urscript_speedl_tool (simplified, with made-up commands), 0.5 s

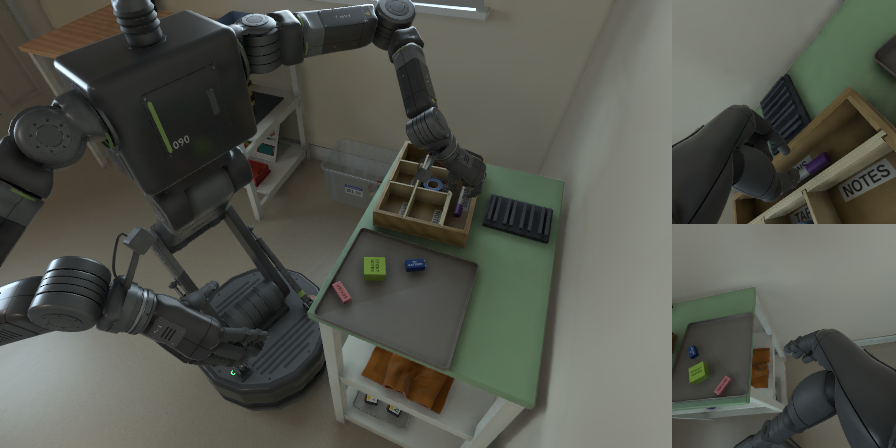R -185 535 304, 34 70 62, 70 26 -67, 96, tips 15 -12 123, 21 106 124, 4 106 125, -13 107 122, -28 104 102. L 281 684 707, 10 96 25, -93 0 37, 9, tips 15 -30 124, 16 -64 125, 6 -43 71, -10 -40 64, -22 -40 58. Base. Camera 1565, -4 74 67, 100 5 0

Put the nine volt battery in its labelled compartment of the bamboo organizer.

right: speedl(in_tool([0.000, 0.000, 0.000, 0.00, 0.00, 0.00]), a=5)
right: rq_move(0)
right: set_thumb([0.000, 0.000, 0.000])
right: set_index([0.000, 0.000, 0.000])
right: set_middle([0.000, 0.000, 0.000])
right: set_ring([0.000, 0.000, 0.000])
right: set_little([0.000, 0.000, 0.000])
left: speedl(in_tool([0.102, 0.035, -0.054, 0.17, 0.01, 0.58]), a=5)
left: rq_move(193)
left: set_thumb([0.000, 0.015, 0.000])
left: set_index([-0.001, -0.016, 0.000])
left: set_middle([0.000, 0.000, 0.004])
left: set_ring([0.000, 0.000, 0.000])
left: set_little([0.002, 0.002, 0.001])
set_base([0.000, 0.000, 0.000])
